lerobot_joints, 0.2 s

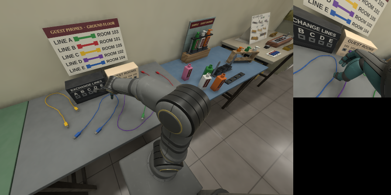R joints -60 -4 -45 121 -36 28 74, 487 82 101, 14 26 -96, 89 -46 0, 29, tips 13 19 105, 18 60 105, 4 61 105. Torso joints 450. Base. Camera 7 120 579, 57 -32 -75, -49 -87 0
{"j1.pos": -59.6, "j2.pos": -4.2, "j3.pos": -45.0, "j4.pos": 121.1, "j5.pos": -35.7, "j6.pos": 27.7, "j7.pos": 73.7, "grip.pos": 36, "thumb_x.pos": 12.6, "thumb_y.pos": 18.6, "thumb_z.pos": 104.6, "index_x.pos": 17.5, "index_y.pos": 60.4, "index_z.pos": 105.5, "middle_x.pos": 3.8, "middle_y.pos": 60.6, "middle_z.pos": 105.4, "t1.pos": 449.6, "forward.pos": 0.0, "left.pos": 0.0, "turn_left.pos": 0.0}

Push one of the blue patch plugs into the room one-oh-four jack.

{"j1.pos": -63.1, "j2.pos": -9.7, "j3.pos": -47.2, "j4.pos": 124.9, "j5.pos": -29.3, "j6.pos": 24.1, "j7.pos": 56.7, "grip.pos": 37, "thumb_x.pos": 12.8, "thumb_y.pos": 18.5, "thumb_z.pos": 104.6, "index_x.pos": 17.5, "index_y.pos": 60.6, "index_z.pos": 105.5, "middle_x.pos": 3.8, "middle_y.pos": 60.7, "middle_z.pos": 105.3, "t1.pos": 449.6, "forward.pos": 0.0, "left.pos": 0.0, "turn_left.pos": 0.0}
